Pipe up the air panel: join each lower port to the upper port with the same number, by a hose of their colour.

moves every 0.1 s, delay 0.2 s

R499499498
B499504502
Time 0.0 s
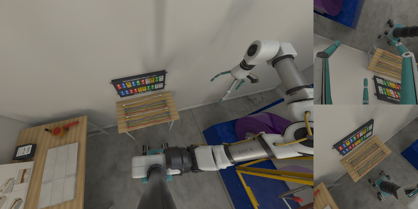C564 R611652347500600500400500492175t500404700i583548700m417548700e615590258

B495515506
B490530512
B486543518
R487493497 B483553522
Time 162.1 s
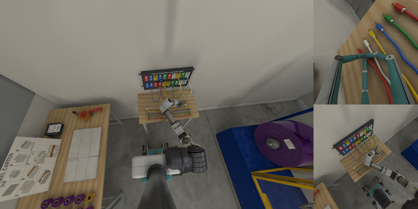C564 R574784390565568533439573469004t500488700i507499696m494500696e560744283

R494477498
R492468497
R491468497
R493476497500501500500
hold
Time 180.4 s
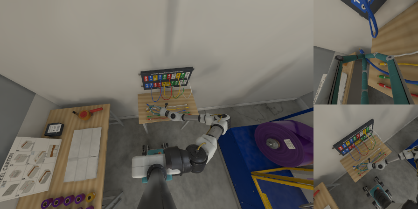C564 R484753365425539553528592473003t500490700i507500696m494498696e616689304

R490487510497521496500
R490488510496521494500
R490488512496520493500
R490489513496521492500
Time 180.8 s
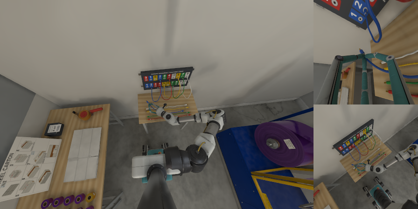C564 R482749370439541567521591464003t500490700i507500696m494498696e609688312

R489488518496523491500
R487487524496525491500
R485489539497524494500
R485493556499522497500
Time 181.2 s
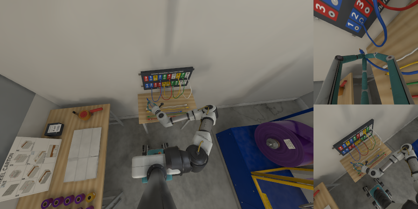C564 R480747375459549577519587455003t500490700i507500696m494498696e596688321

R487497563501516500500e461498517
R490498560501511501500
R494499543
R497498524
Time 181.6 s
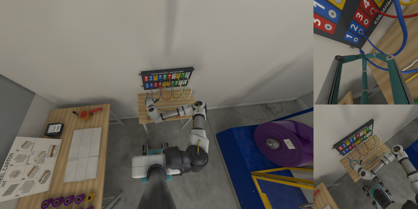C564 R478744391482552583511585449003t500490700i507500696m494498696e579689330

hold
hold
R499499500
hold
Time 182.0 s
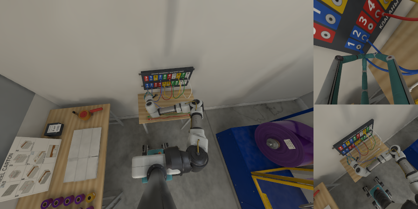C564 R477744402486552584508586449003t500490700i507500696m494498696e575687331

hold
hold
hold
R501497501
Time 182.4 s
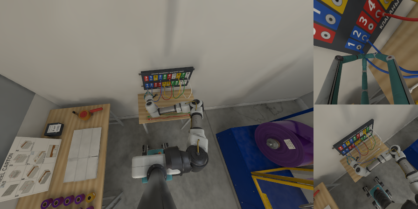C564 R477744403485552584508586449003t500490700i507500696m494498696e575687331

R502496504
R502496505
R500498505
R498500504
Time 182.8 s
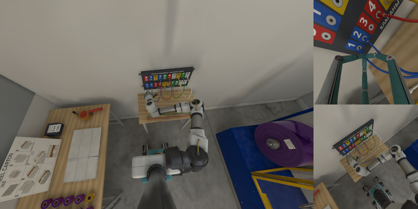C564 R478743404485552584508586449003t500490700i507500696m494498696e576687331

R497501503
R497501504
R497500505
hold
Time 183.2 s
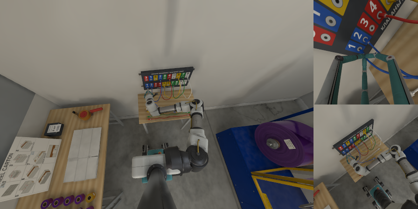C564 R477744405485552584508586449003t500490700i507500696m494498696e575687332

hold
hold
R500499502
hold
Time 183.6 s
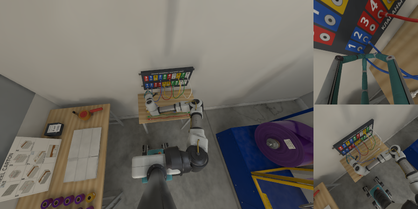C564 R477744406485552584508585449003t500490700i507501696m494499696e575687332

hold
R500501502508501500500
R500503503516501501500
R500506503522501502500
R500505504525500503500
R499506503525500503500
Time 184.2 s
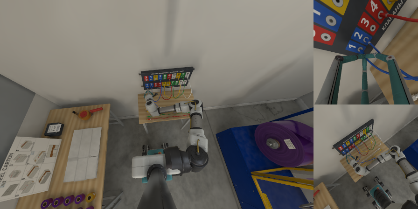C564 R477744407486547587508588454003t500490700i507501696m494499696e574689332

R499504504525500503500
R498503508518500502500
R499500513
R500498515e496497502
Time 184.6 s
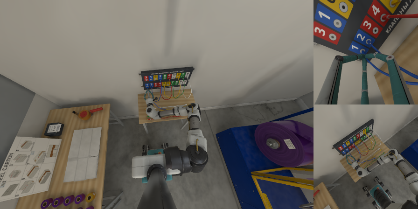C564 R477745408485521597505598479003t500490700i506500696m494498695e571698329

R500497517502500500500
R500497517t500503500
Rt500504500
hold
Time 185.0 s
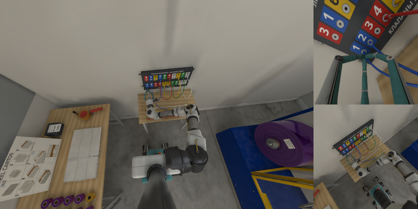C564 R476745411484513598504599487003t500490699i506500695m494499695e569700329

Rt500505500
Rt500506500
hold
Rt500506499
hold
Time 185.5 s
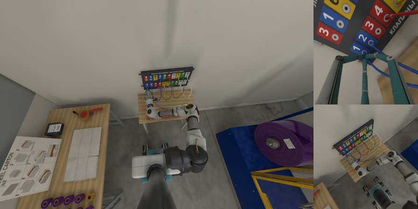C564 R476745412484513598504599488002t500491700i506502696m494500695e569700330

R501499509t500505498
R502499502
R502499497
R502498495
R502498495t500502499
Rt500501500
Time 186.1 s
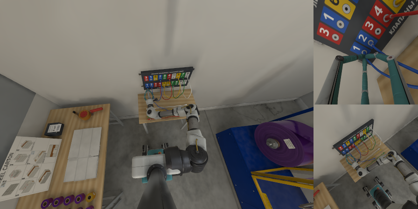C564 R477745411484513598504599488002t500491700i506501695m494499695e570700329

hold
hold
hold
Rt500493499i510510504m491512505
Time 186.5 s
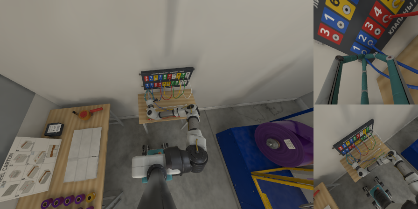C564 R478745409484513598504599488003t500490700i506500696m493498695e571700327

R501498496t500491499i512512505m490514506
R502495485t500493500i513512505m489515506
R502493472t500499500i509507502m495506501
R504489456i505504501m501498499e512502495
R505487446i502501500m503496498e513504494
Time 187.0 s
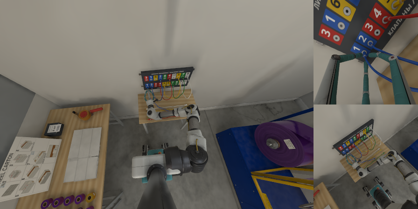C564 R478744408485512598504599488026t500482699i516510700m484512701e571700327

R506487440t500501500i500499500e512506493
R506489438i497496499e510510491
R507490437i495496499m501499500e508513490
R506491438i496497499e505515489
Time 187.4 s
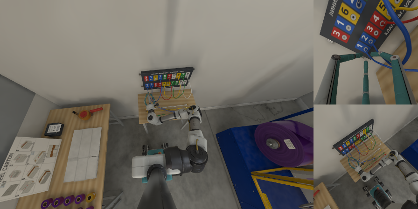C564 R479741392484513598504599488027t500483699i520513701m485510699e575702325

R506493441m500499500e504519487
R505493448e506525481
R503495464e506521483
Ri499499500
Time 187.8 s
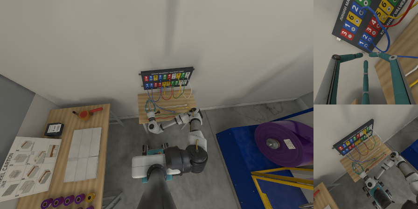C564 R482738372484513598504599488022t500483699i515509700m486509699e577706322

hold
hold
R499499499
hold
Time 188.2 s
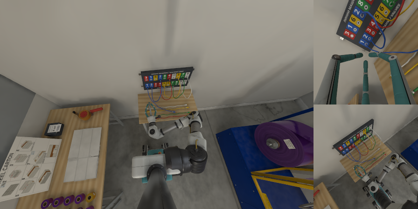C564 R483737364484513598504599488021t500483699i515509700m485508699e578712318

R502500498499504501500e500509493
R506502499496511504500e494526482
R511505499493520507500e486544467
R516506500490527509500e476555456
R518507501488529510500e470554453
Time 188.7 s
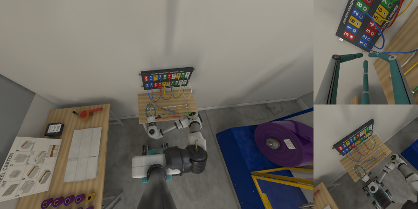C564 R484738364488514598502599487021t500483699i514508700m485508699e577715316

R518506501489527510500e470544457
R517506501490524510500e471536461
R517505501491522510500e471531462
R519507502491523511500e469530460
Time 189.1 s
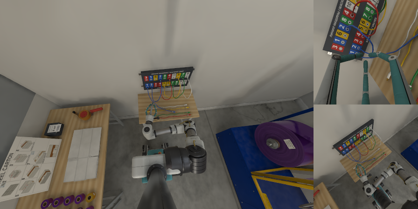C564 R491740364515526595486596476021t500483699i514508700m485508699e568731302

R524508502491525513500e467528458
R532512503492528514500e464525456
R541516504494532514500e462523453
R544519505494534511500e456517458
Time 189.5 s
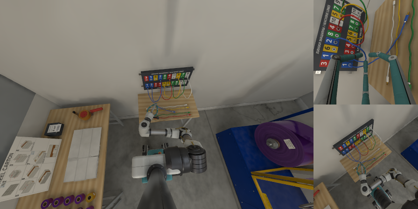C564 R499744364535539585467590472021t500483699i514508700m485508699e558741290

R541520506493534507500e448510469
R533517506491533504500e440501481
R527516506488532503500e433493490
R523515505487531503500e430486497
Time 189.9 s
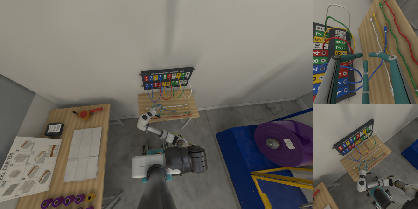C564 R514750365556552564446582482021t500483699i514508700m485508699e544748276

R521516505486530503500e432480505
R521520505486528504500e442476513
R523528505487527505500e456475520
R525536504489523505500e474481521
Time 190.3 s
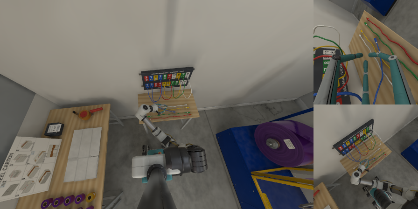C564 R524756365572561533438578492021t500483699i514508700m485508699e522744274

R526543502492517504500e491490515
R521538500496510502500
R513524499
R505510499
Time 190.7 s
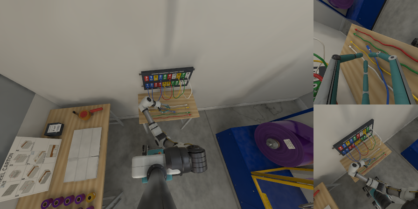C564 R533768365574567503433574499021t500483699i514508700m485508699e511738280

R501503499
hold
hold
hold
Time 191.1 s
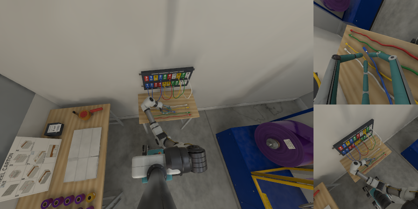C564 R536774364573568499432573501021t500483699i514508700m485508699e512738281

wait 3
R506504498500501500500
R512509497
R517515497
R516517497500501500500
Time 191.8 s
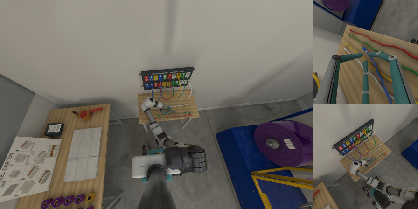C564 R536775364573568500432573501021t500483699i514508700m485508699e512738280

R511518498
R505518498
R501513498
hold
